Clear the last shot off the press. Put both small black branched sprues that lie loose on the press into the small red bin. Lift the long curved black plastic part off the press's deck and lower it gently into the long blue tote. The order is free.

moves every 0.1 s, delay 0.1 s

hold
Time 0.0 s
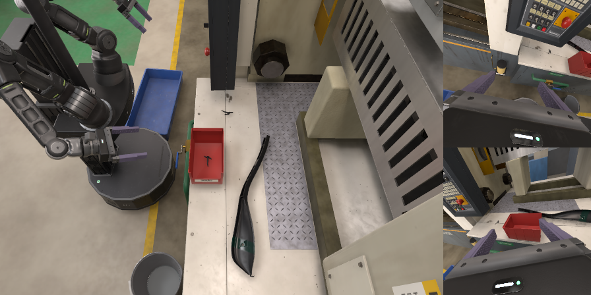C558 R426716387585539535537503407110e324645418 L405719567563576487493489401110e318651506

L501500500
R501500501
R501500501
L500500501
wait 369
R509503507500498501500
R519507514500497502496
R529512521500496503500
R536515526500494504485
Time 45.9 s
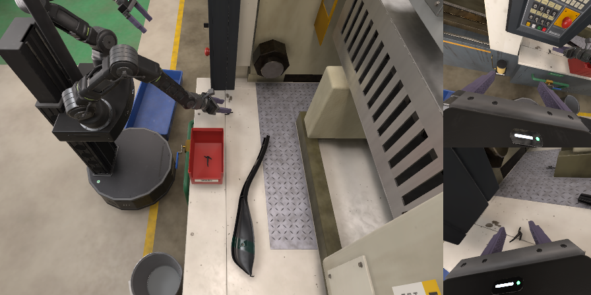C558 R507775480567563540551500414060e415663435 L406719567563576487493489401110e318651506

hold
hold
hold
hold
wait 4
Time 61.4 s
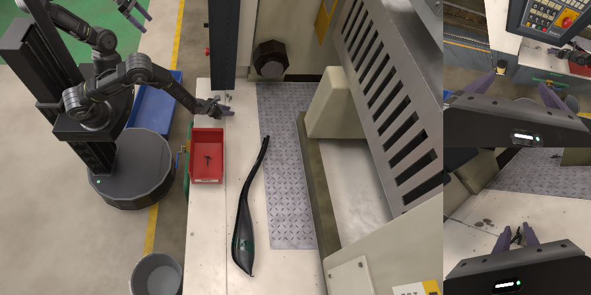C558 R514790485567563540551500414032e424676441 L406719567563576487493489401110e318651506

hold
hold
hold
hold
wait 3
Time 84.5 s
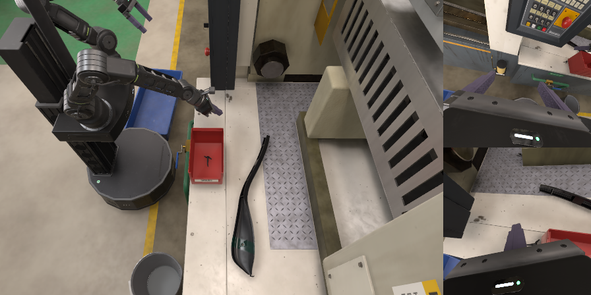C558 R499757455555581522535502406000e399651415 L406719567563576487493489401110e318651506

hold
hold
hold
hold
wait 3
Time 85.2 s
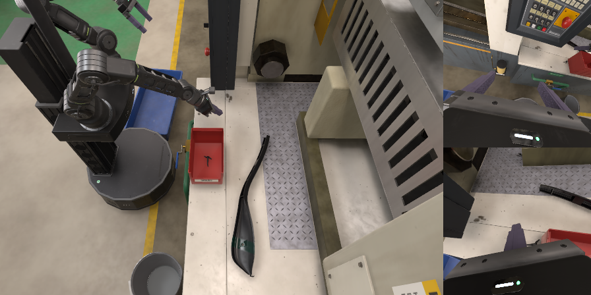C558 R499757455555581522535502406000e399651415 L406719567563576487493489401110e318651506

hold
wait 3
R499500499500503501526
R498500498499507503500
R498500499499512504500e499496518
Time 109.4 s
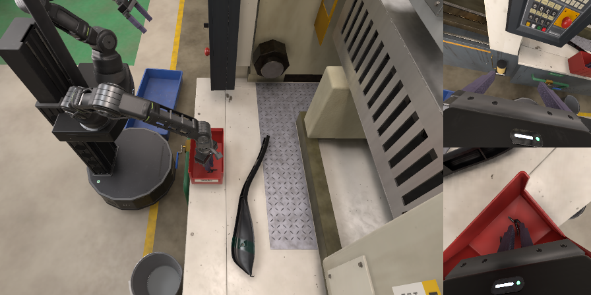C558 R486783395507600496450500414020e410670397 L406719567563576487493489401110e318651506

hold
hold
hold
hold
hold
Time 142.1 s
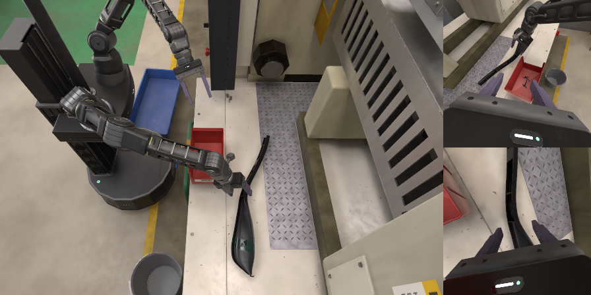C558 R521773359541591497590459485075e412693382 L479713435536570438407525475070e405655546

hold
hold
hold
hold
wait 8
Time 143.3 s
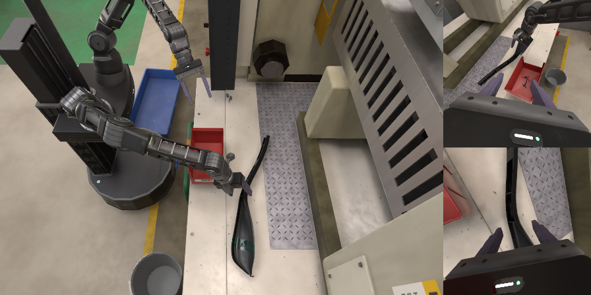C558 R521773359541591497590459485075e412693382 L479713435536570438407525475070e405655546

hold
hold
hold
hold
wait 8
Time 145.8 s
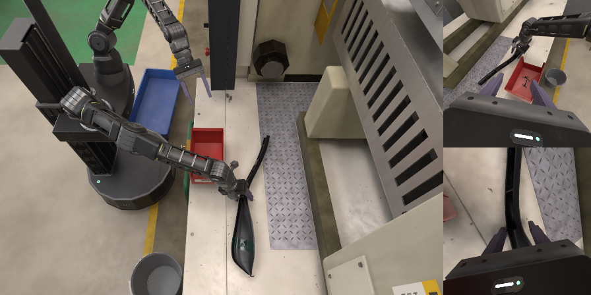C558 R526788359542591498590458487058e419707387 L479713436536570438407525475070e405654546

hold
hold
R499498501500500500460
R499498501500500500460
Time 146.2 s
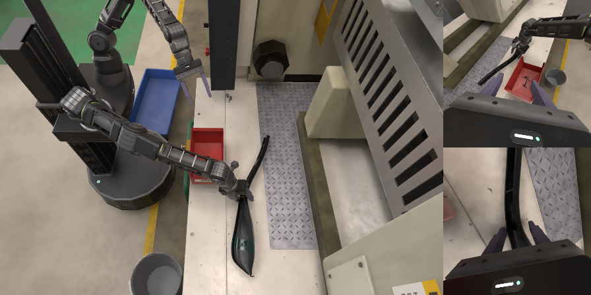C558 R526788359542591498590458487058e419708387 L479713436536570438407525475070e405654546

R499498501500500500460
R498499501
hold
R499498501500500500460
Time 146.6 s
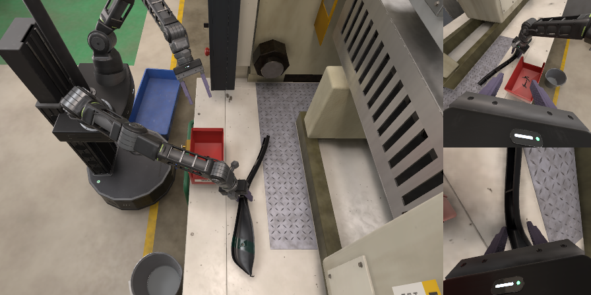C558 R526788359542591498590458487043e419708387 L479713436536570438407525475070e405654546

R499498501500500500460
R499498501500500500490
R498496501499500500490
R497487501499500500490
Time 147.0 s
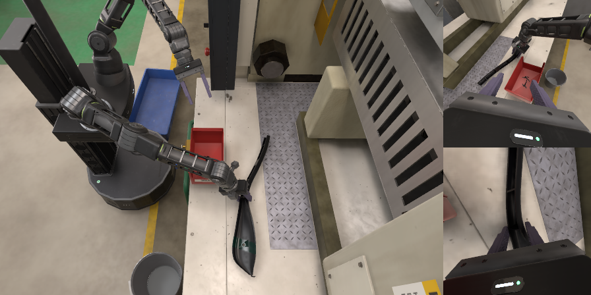C558 R526788359541591498590459487042e419707387 L479713435536570438407525475070e405654546

R495475501
R493464502500500499500
R492459502
R493463501
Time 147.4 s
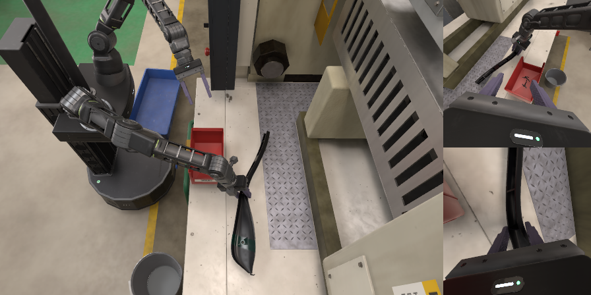C558 R524774359542591497590458487042e415697384 L479713435536570438407525475070e405654546

R495473502
R497486502
hold
hold
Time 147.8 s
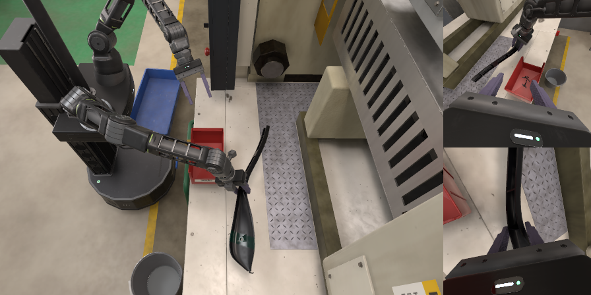C558 R522768359541591498590459487042e413693384 L479713436536570438407525475070e405654546

hold
hold
hold
hold
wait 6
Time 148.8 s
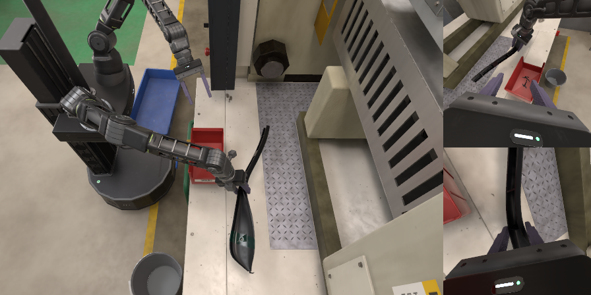C558 R523768359541591498590459487042e413693384 L479713435536570438407525475070e405654546

hold
hold
hold
hold
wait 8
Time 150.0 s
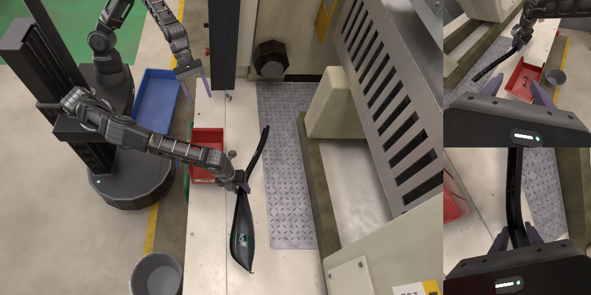C558 R523768359541591498590459487042e413693384 L479713435536570438407525475070e405654546

hold
hold
hold
hold
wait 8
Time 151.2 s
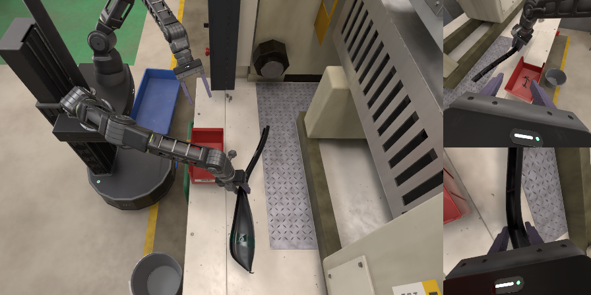C558 R523768359541591498590459487042e413693384 L479713435536570438407525475070e405654546

hold
hold
hold
hold
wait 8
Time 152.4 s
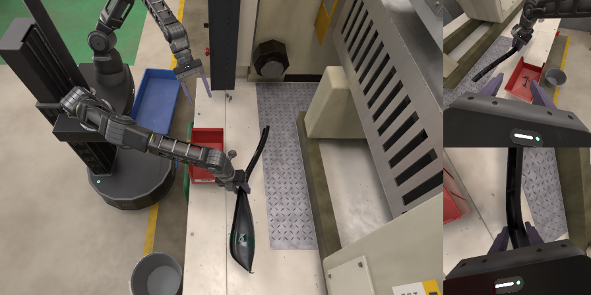C558 R523768359541591498590459487042e413693384 L479713435536570438407525475070e405654546

hold
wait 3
R496490507501496499500
R492482514502492499500
R488474520504488499500
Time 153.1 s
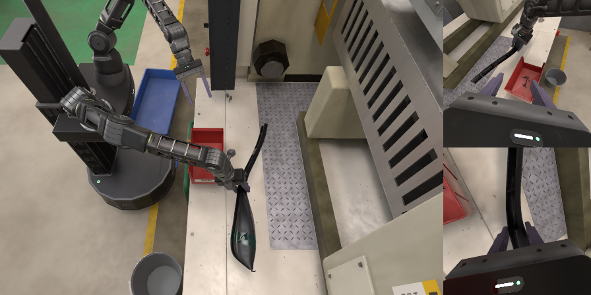C558 R521764362542591501590458492042e411690383 L479713435536570438407525475070e405654546

R484470526505485499500
R481469529505483499500
R478470531506483500500
R475473532506483501500e485493490
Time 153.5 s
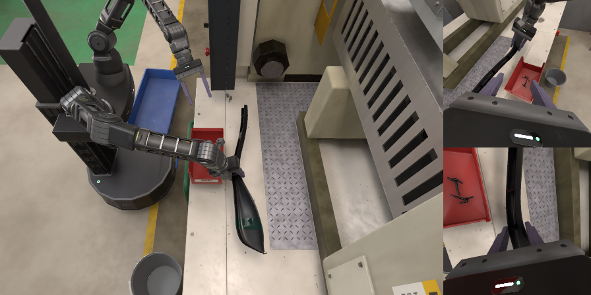C558 R514752374540589519590457511042e403683379 L479713436536570438407525475070e405654546

R473475533506483501500e486498488
R472476536506483501500
R472477540505483501500
R474479546504484502500
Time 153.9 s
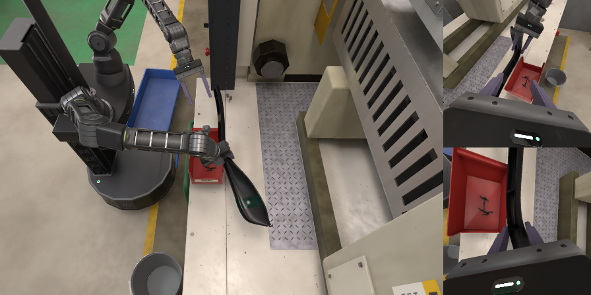C558 R502742390532588535584457531042e396680375 L479713435536570438407525475070e405655546

R476482549504486502500 L499499502
R480484549504488502500
R484485546503490502500
R489489537502492501500
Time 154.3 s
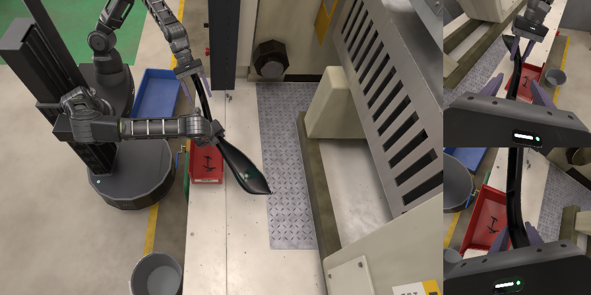C558 R494736410522587544579457545042e395676377 L479713436536570438407525475070e405655546

R493491526502495500500
R496494513
R498497504501499500500
hold
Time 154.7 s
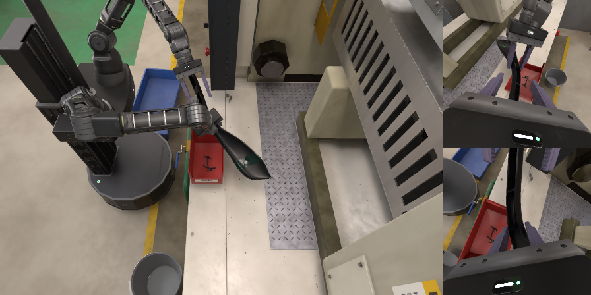C558 R493734417519586547577457548042e395675377 L479713436536570438407525475070e405655546

hold
hold
hold
hold
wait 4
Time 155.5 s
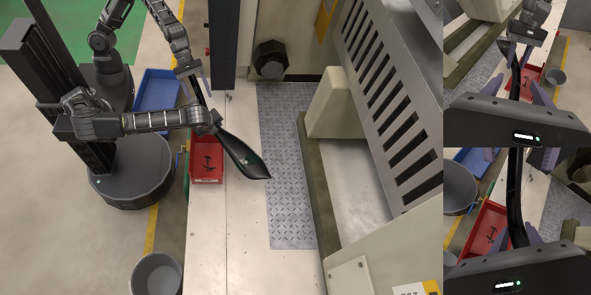C558 R493734417519586547577457548042e395675377 L479713436536570438407525475070e405655546

hold
hold
hold
hold
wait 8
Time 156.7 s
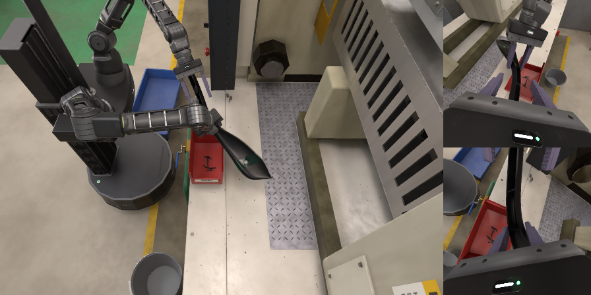C558 R493734417519586547577457548042e395675377 L479713436536570438407525475070e405655546

hold
hold
hold
hold
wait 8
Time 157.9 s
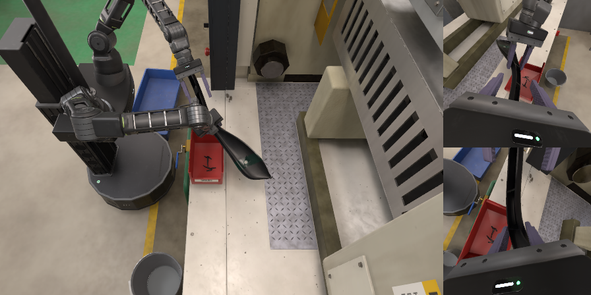C558 R493734417519586547577457548042e395675377 L479713436536570438407525475070e405655546

hold
hold
hold
hold
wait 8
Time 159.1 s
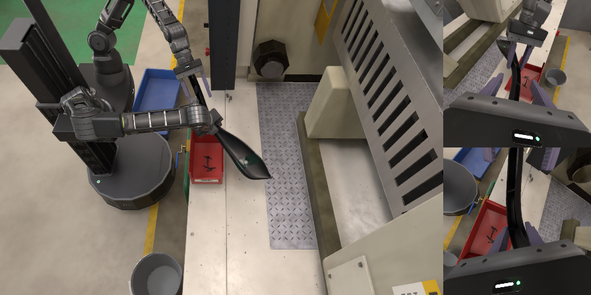C558 R493734417519586547577457548042e395675377 L479713436536570438407525475070e405655546

hold
hold
hold
hold
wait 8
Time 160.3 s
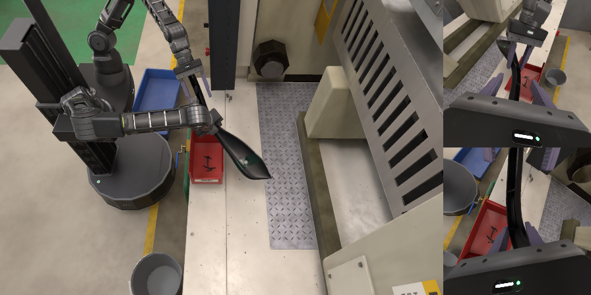C558 R493734417519586547577457548042e395675377 L479713436536570438407525475070e405655546

hold
hold
hold
hold
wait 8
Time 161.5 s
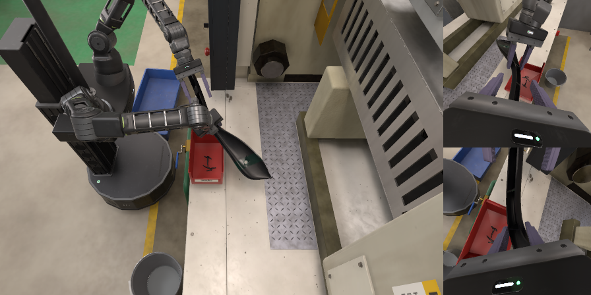C558 R493734417519586547577457548042e395675377 L479713436536570438407525475070e405655546

hold
hold
hold
hold
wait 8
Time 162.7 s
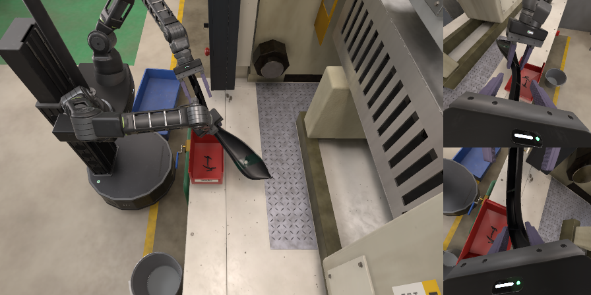C558 R493734417519586547577457548042e395675377 L479713436536570438407525475070e405655546

hold
hold
hold
hold
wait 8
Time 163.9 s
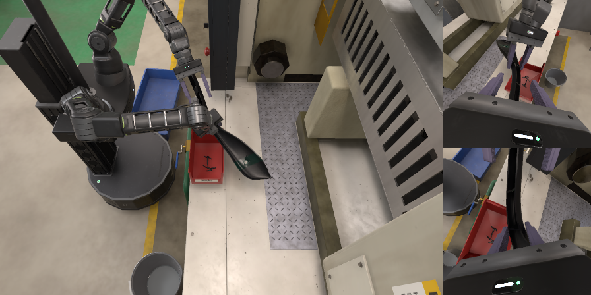C558 R493734417519586547577457548042e395675377 L479713436536570438407525475070e405655546

hold
L500507503499500500495
L501515506499500500488
L502520508
L502520508
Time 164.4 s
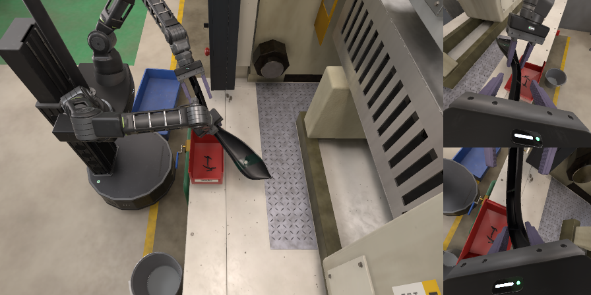C558 R493734417519586547577457548042e395675377 L480718437536569437407525474070e406656547

L502517507
L501513505
L500511504
L500509504
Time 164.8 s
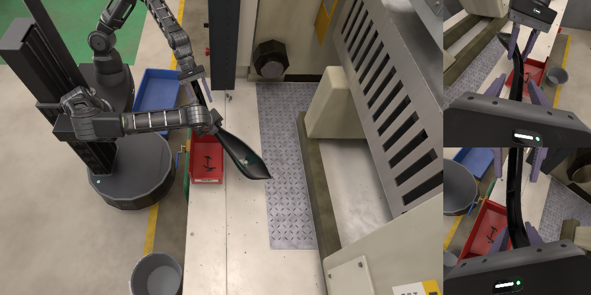C558 R493734417519586547577457548042e395675377 L481725439536569437407525475058e407657548

L500505504
hold
L499499501
L499499500500500500460
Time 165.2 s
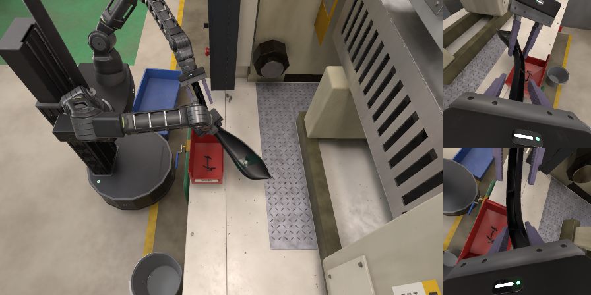C558 R493734417519586547577457548042e395675377 L481727440536569437407525474058e407657548

L499499501500500500460
L499499501500500500460
hold
L499499501500500500460
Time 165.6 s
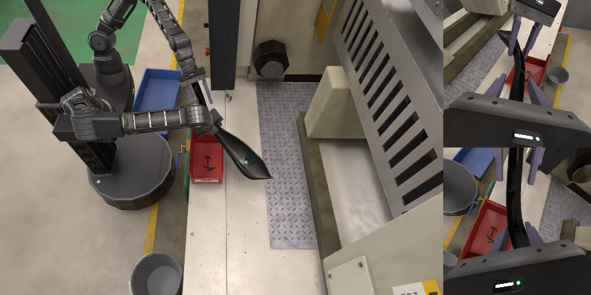C558 R493734417519586547577457548042e395675377 L481727440535569437407525475047e407658548

L499499501500500499460
L499498501500500499466
hold
hold
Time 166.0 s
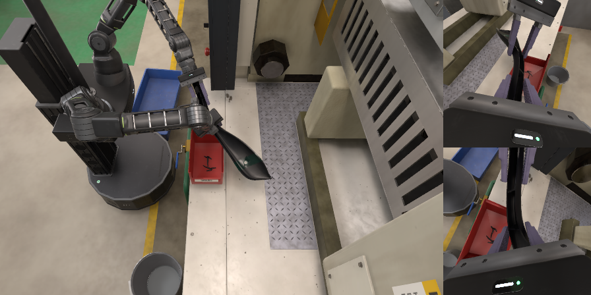C558 R493734417520586547577457547042e395675377 L481727440536569438407525475032e407657548

hold
hold
hold
hold
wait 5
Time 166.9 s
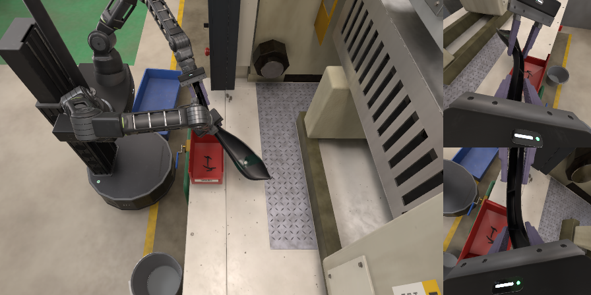C558 R493734417519586547577457547042e395675377 L481727440535570438407525475032e407657548

hold
hold
hold
hold
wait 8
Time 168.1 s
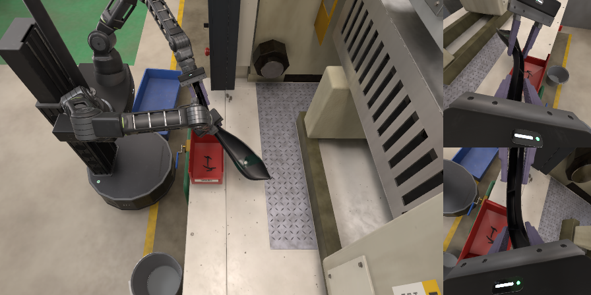C558 R493734417520586547577457547042e395675377 L481727440535570438407525475032e407657548

hold
hold
hold
hold
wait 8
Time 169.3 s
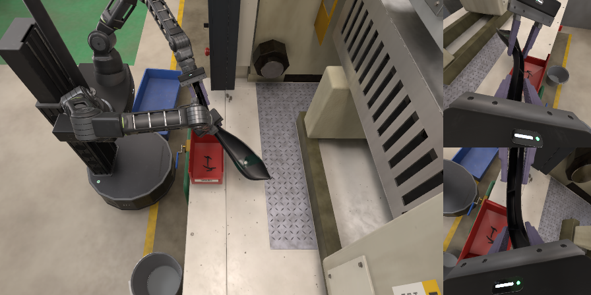C558 R493734417520586547577457547042e395675377 L481727440535570438407525475032e407657548

hold
hold
hold
hold
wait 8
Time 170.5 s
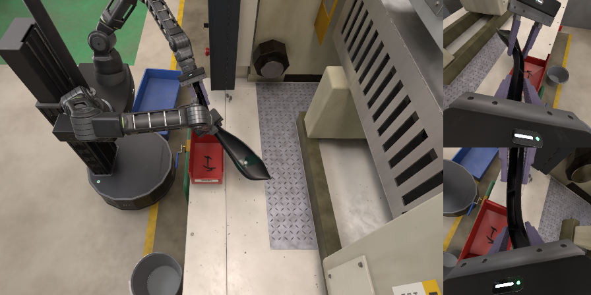C558 R493734417520586547577457547042e395675377 L481727440535570438407525475032e407657548

hold
hold
hold
hold
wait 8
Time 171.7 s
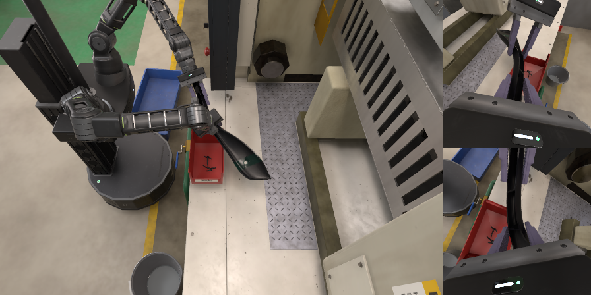C558 R493734417520586547577457547042e395675377 L481727440535570438407525475032e407657548

hold
hold
hold
hold
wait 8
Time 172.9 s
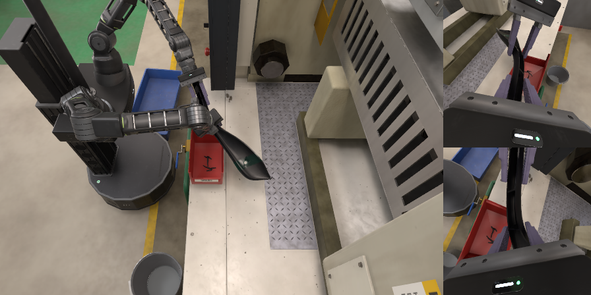C558 R493734417520586547577457547042e395675377 L481727440535570438407525475032e407657548

hold
hold
hold
hold
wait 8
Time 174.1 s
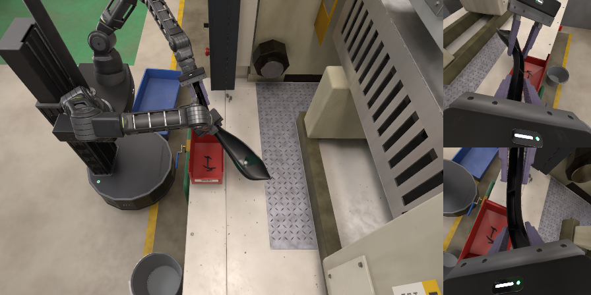C558 R493734417520586547577457547042e395675377 L481727440535570438407525475032e407657548

hold
hold
hold
hold
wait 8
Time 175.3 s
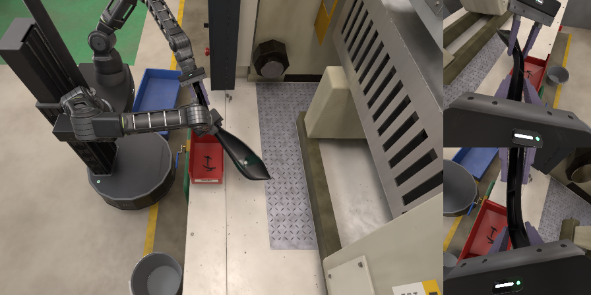C558 R493734417520586547577457547042e395675377 L481727440536570438407525475032e407657548

hold
hold
hold
hold
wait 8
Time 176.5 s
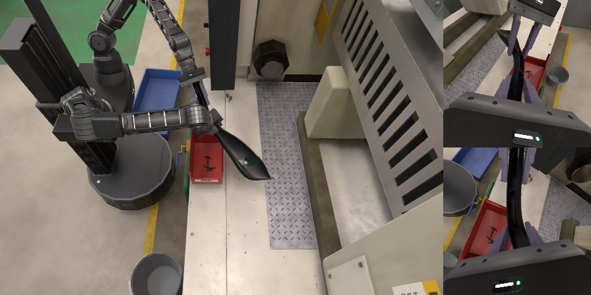C558 R493734417520586547577457547042e395675377 L481727440536570438407525475032e407657548

hold
hold
hold
hold
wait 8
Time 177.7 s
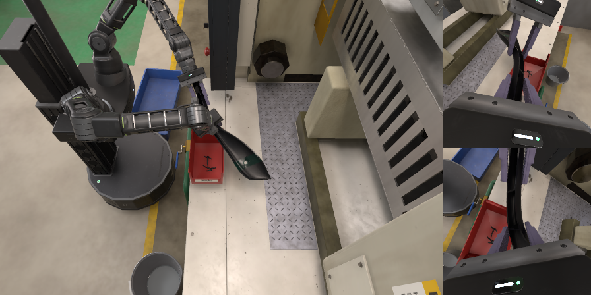C558 R493734417520586547577457547042e395675377 L481727440536570438407525475032e407657548

hold
hold
hold
hold
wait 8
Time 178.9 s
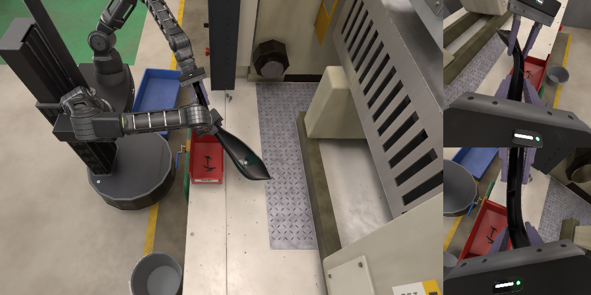C558 R493734417520586547577457547042e395675377 L481727440536570438407525475032e407657548

hold
hold
R498499501500499500526
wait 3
R499499501499500500500
